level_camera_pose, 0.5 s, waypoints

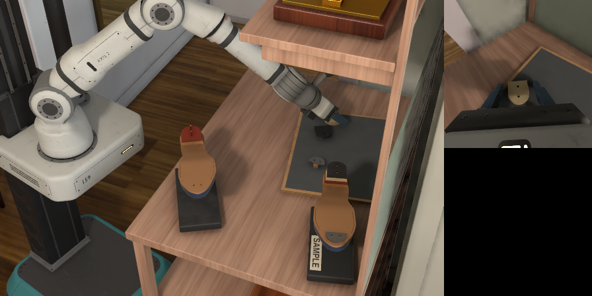R 280 1044 1366, 62 70 35, 50 -1 -87, 65. Camera 1073, -2 65 76, 100 3 0
R570761592562570535550499413065

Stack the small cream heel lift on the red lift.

R570761592562570535550499413022
